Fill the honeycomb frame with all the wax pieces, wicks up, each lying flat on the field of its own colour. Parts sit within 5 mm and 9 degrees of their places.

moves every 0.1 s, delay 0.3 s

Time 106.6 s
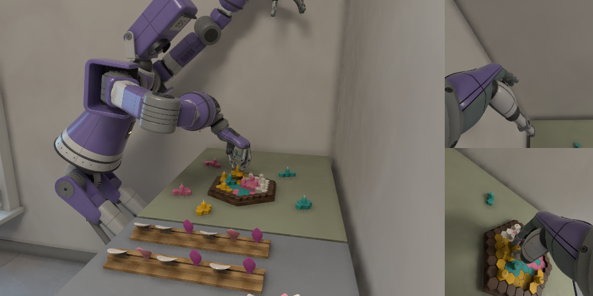C516 R514601528500600500596500473008t515533624i524556626m507556625r489542560e460544465 L562469597520595477402518487096t515512623i521394624m504394625r487393622e485485624

R500506500500500501500t502507498i499496499m499497499r500500499
R500506500
R500506500
R500506500
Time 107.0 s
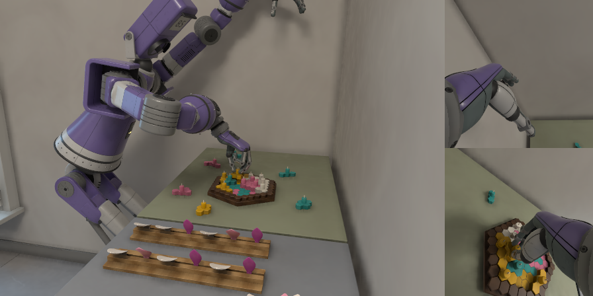C516 R514603528500600500596500473008t515533624i524556626m507556625r489542559e460545466 L562469597520595477402518487096t515512623i521394624m504394625r487393622e485485624

R500505500
R500505500
R500504500
R500503500
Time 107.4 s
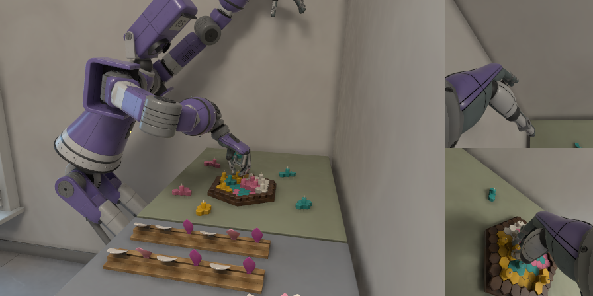C516 R514606528499600500596501473007t516534624i524556626m506556625r489542559e460546466 L562469597520595477402518487096t515512623i521394624m504394625r487393622e485485624

Rt500506498
R500501500
hold
hold
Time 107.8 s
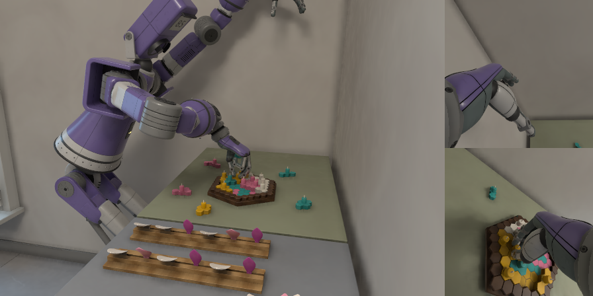C516 R514607528499600500596501473007t516534624i524556626m506556625r489542559e460547466 L562469597520595477402518487096t515512623i521394624m504394625r487393622e485485624

Rt500506499m500498500
R500501500t500503500i500498500m500499500
Rt500499500i500501500m500501500
hold
Rt500498500i500502500m500502500
Rt500498500i500503500m500503500
R500497500t500496500i500504500m500504500
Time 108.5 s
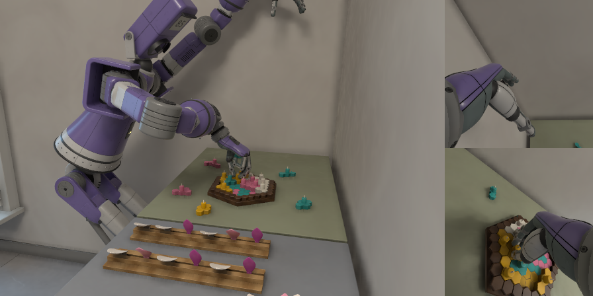C516 R514607528499600500596501473010t515532624i524557626m506557625r489542559e460547466 L562469597520595477402518487096t515512623i521394624m504394625r487393622e485485624

R500493500t500495500i500508500m500507500r500499503
R501488500t500498500i500506499r500499505e501491499
R500486500r500499505
R500486500r500500504
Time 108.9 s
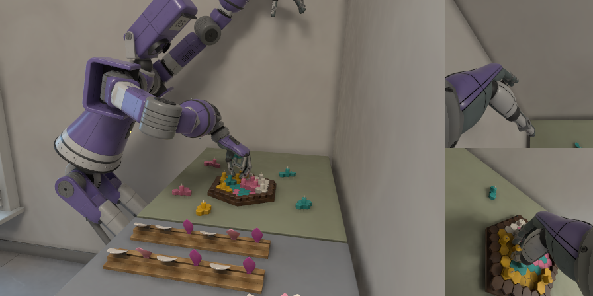C516 R514606528499600500596501473018t515528624i524562626m506561625r490541559e460547466 L562469597520595477402517487096t515512623i521394624m504394625r487393622e485485624

R500487502500499500500
R500491510500497500500
R500494521500493499500
R500497536500489499500
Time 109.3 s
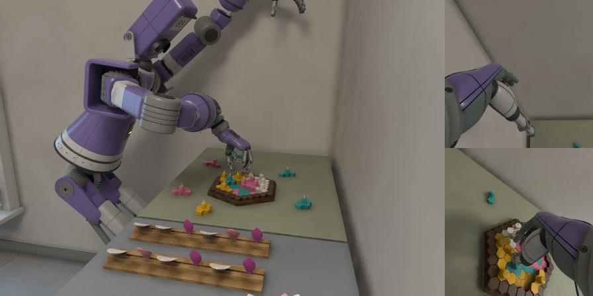C516 R514600528499600500596501474022t515528624i524565625m506565626r490541565e460543465 L562469597520595477402518487096t515512623i521394624m504394625r487393622e485485624

R500499547500486500500e528501524
R500500557500482500500e533500532
R500500563500480500500e534501538
R500500566500480500500e533503542
